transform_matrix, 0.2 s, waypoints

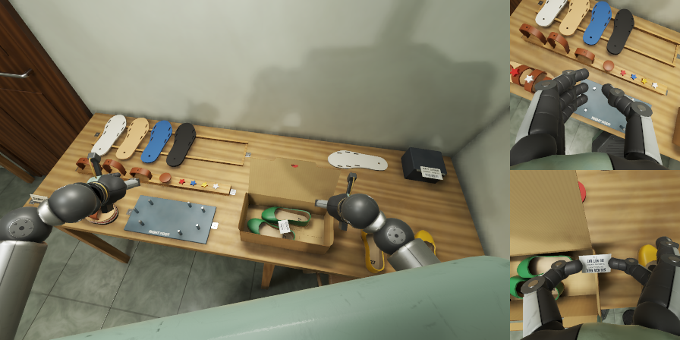R 406 -319 936, 45 -18 -88, -36 -93 1, 35, tips 0 -27 129, 23 90 138, 0 26 131, -23 91 138. L 551 303 1019, 67 -2 -75, -2 -100 1, 20, tips 0 20 145, 23 -18 147, 0 -18 147, -23 -18 147. Base. Head -10 56. Camera 121 -12 1631, 55 -10 -83, -17 -99 0
right matrix: 0.819 -0.357 0.449 0.406 -0.309 -0.934 -0.180 -0.319 0.483 0.009 -0.875 0.936; gripper: 0.035; thumb: 0.000 -0.027 0.129; index: 0.023 0.090 0.138; middle: 0.000 0.026 0.131; ring: -0.023 0.091 0.138
left matrix: 0.745 -0.021 0.666 0.551 -0.012 -1.000 -0.018 0.303 0.666 0.005 -0.745 1.019; gripper: 0.020; thumb: 0.000 0.020 0.145; index: 0.023 -0.018 0.147; middle: 0.000 -0.018 0.147; ring: -0.023 -0.018 0.147
base: 0.000 0.000 0.000
head: -0.173 0.976

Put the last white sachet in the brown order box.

right matrix: 0.814 -0.349 0.464 0.410 -0.300 -0.937 -0.178 -0.278 0.497 0.006 -0.868 0.937; gripper: 0.020; thumb: 0.000 -0.024 0.128; index: 0.023 0.089 0.139; middle: 0.000 0.021 0.129
left matrix: 0.746 -0.021 0.666 0.552 -0.012 -1.000 -0.018 0.303 0.666 0.005 -0.746 1.019; thumb: 0.000 0.020 0.144
base: 0.000 0.000 -0.001
